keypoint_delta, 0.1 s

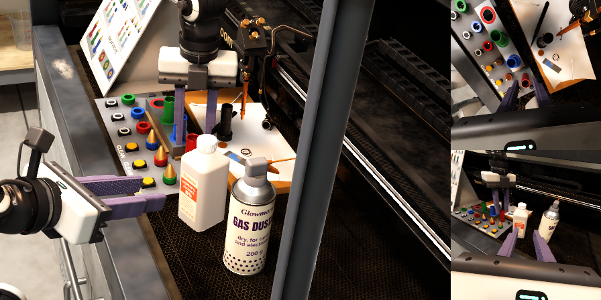R -66 585 724, 66 37 65, 70 0 -71, 41. L -3 646 969, 0 100 0, 100 0 2, 39. Base. Camera 726, 5 57 82, 100 -8 0

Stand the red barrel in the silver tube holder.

R500500500 L500510500
